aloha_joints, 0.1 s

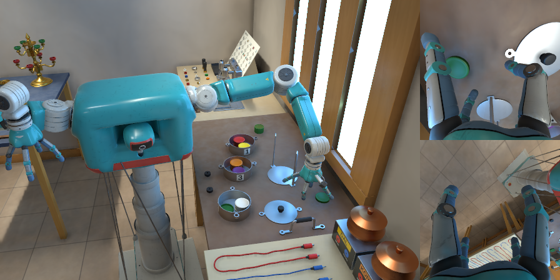R joints 91 86 -49 124 123 -107 -24, 314 -302 1162, 0 0 -100, 0 100 0, 126, tips 0 -73 123, 72 0 123, 0 72 123, -72 0 123. L joints 39 102 -73 94 -75 56 -47, 313 614 838, -3 -3 -100, 71 -70 0, 70, tips 0 42 123, 94 0 110, 0 -42 123, -96 0 109. Torso joints 438. Base. Camera 1251 18 1761, -82 18 -54, 24 97 -3
[0.688, 1.786, -1.272, 1.639, -1.301, 0.973, -0.816, 0.56, 0.000, 0.042, 0.123, 0.094, 0.000, 0.110, 0.000, -0.042, 0.123, -0.096, 0.000, 0.109, 1.591, 1.499, -0.861, 2.157, 2.154, -1.867, -0.413, 1.00, 0.000, -0.073, 0.123, 0.072, 0.000, 0.123, 0.000, 0.072, 0.123, -0.072, 0.000, 0.123, 0.438, 0.000, 0.000, 0.000]

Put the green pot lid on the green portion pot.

[0.687, 1.751, -1.296, 1.472, -1.243, 0.966, -1.066, 0.56, 0.000, 0.042, 0.123, 0.097, 0.000, 0.108, 0.000, -0.042, 0.123, -0.095, 0.000, 0.109, 1.591, 1.500, -0.861, 2.157, 2.154, -1.867, -0.413, 1.00, 0.000, -0.073, 0.123, 0.072, 0.000, 0.123, 0.000, 0.072, 0.123, -0.072, 0.000, 0.123, 0.438, 0.000, 0.000, 0.000]
